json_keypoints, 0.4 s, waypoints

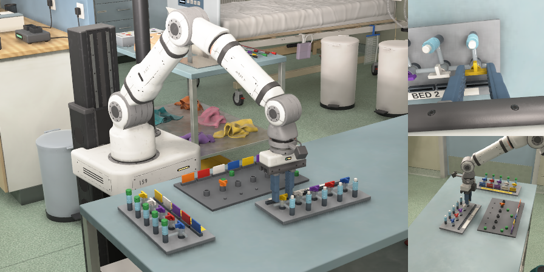R 676 45 910, 1 0 -100, -20 -98 0, 29. Base. Camera 1713 -1031 1604, -74 59 -34, 63 77 -3
{"arm": {"points": [675.2, 46.0, 1030.1, 680.8, 69.5, 910.0, 671.1, 21.5, 910.2]}, "base": [0.0, 0.0, 0.000]}

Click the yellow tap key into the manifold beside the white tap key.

{"arm": {"points": [675.8, 45.9, 1031.7, 682.2, 74.5, 911.6, 670.5, 16.6, 911.8]}, "base": [0.2, 0.0, 0.000]}
